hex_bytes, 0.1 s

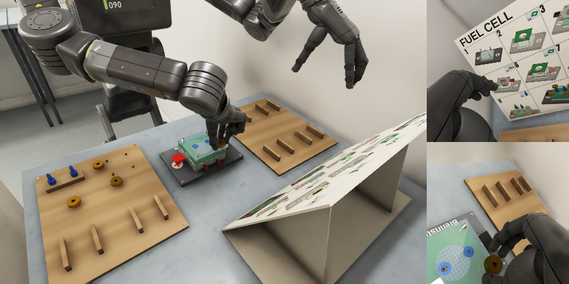R 28 384 468, 1 100 1, 49 -1 87, 28, tips 16 25 124, 24 68 125, 6 68 126, -10 40 66, -21 39 60. L 242 211 490, -1 100 0, -80 0 59, 96, tips 15 12 123, 21 -106 124, 4 -106 125, -13 -107 122, -28 -105 102. Base. Camera 446, 2 64 77, 100 -3 0

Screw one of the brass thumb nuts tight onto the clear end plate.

800800800800800800C0D7EF82380A8007D98008067DA800800800800800800800800800800800800800000800800800800800800800800800800800800800800800800800800
